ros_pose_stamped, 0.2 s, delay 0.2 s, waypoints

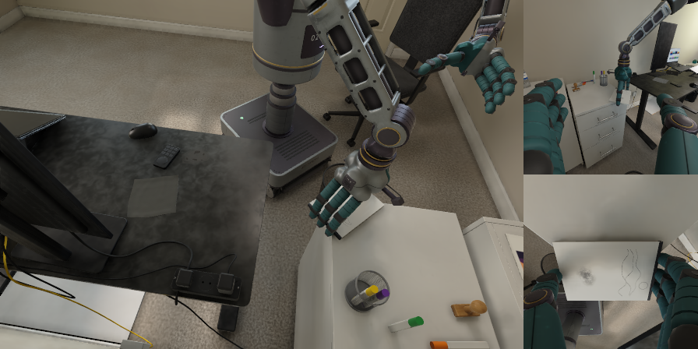R 756 -381 740, 0 -1 -100, -2 -100 1, 202, tips 0 -123 230, 37 109 234, 0 109 235, -37 109 235. L 722 94 995, 26 -96 -7, -97 -26 1, 202, tips 0 120 232, 37 -117 234, 0 -117 234, -37 -117 234. Camera 917 -891 1494, -45 38 -81, 60 80 4
right_pose: {position: {x: 0.7556, y: -0.3807, z: 0.7396}, orientation: {x: 1.000, y: -0.011, z: 0.001, w: 0.004}}
right_gripper: {position: 0.2017}
right_thumb: {thumb_x: 0.0000, thumb_y: -0.1231, thumb_z: 0.2296}
right_index: {index_x: 0.0368, index_y: 0.1092, index_z: 0.2340}
right_middle: {middle_x: 0.0000, middle_y: 0.1093, middle_z: 0.2348}
right_ring: {ring_x: -0.0368, ring_y: 0.1092, ring_z: 0.2347}
left_pose: {position: {x: 0.7217, y: 0.0936, z: 0.9946}, orientation: {x: 0.583, y: -0.443, z: 0.539, w: 0.417}}
left_gripper: {position: 0.2017}
left_thumb: {thumb_x: 0.0000, thumb_y: 0.1196, thumb_z: 0.2318}
left_index: {index_x: 0.0368, index_y: -0.1169, index_z: 0.2345}
left_middle: {middle_x: 0.0000, middle_y: -0.1169, middle_z: 0.2345}
left_ring: {ring_x: -0.0368, ring_y: -0.1169, ring_z: 0.2345}

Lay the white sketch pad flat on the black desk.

right_pose: {position: {x: 0.7561, y: -0.3811, z: 0.7578}, orientation: {x: 1.000, y: -0.012, z: 0.005, w: 0.006}}
right_gripper: {position: 0.1900}
right_thumb: {thumb_x: 0.0000, thumb_y: -0.0881, thumb_z: 0.2399}
right_index: {index_x: 0.0369, index_y: 0.0903, index_z: 0.2382}
right_middle: {middle_x: 0.0000, middle_y: 0.0925, middle_z: 0.2386}
right_ring: {ring_x: -0.0369, ring_y: 0.0924, ring_z: 0.2386}
left_pose: {position: {x: 0.7220, y: 0.0937, z: 0.9945}, orientation: {x: 0.582, y: -0.443, z: 0.539, w: 0.417}}
